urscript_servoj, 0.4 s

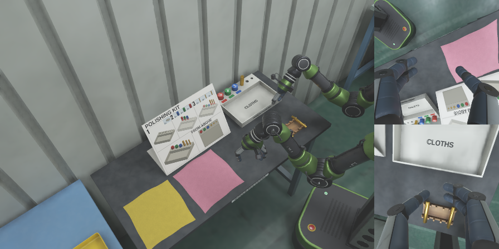R joints -7 16 111 43 -98 116, 578 -81 999, 24 9 -97, -10 -99 -12, 26, tips 0 -22 145, 12 21 147, -12 21 147. L joints 11 19 124 -19 -106 -163, 525 342 1062, 0 0 -100, 77 64 0, 76, tips 0 47 146, 12 -46 147, -12 -46 147. Torso joints 635. Base. Camera 252 1104 2321, 38 -49 -78, -84 -53 -8
servoj([-0.1142, 0.2863, 1.9424, 0.7458, -1.7156, 2.0234]) # right
rq_move(203) # right
set_thumb([0.000, -0.022, 0.145]) # right
set_index([0.012, 0.021, 0.147]) # right
set_middle([-0.012, 0.021, 0.147]) # right
servoj([0.1911, 0.3338, 2.1630, -0.3278, -1.8459, -2.8370]) # left
rq_move(102) # left
set_thumb([0.000, 0.047, 0.146]) # left
set_index([0.012, -0.046, 0.147]) # left
set_middle([-0.012, -0.046, 0.147]) # left
set_torso([0.635])
set_base([0.000, 0.000, 0.0000])

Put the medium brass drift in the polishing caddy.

servoj([-0.2645, 0.3052, 1.8888, 0.7438, -1.8129, 2.5593]) # right
set_thumb([0.000, -0.022, 0.146]) # right
rq_move(101) # left
set_base([0.000, 0.000, 0.0002])
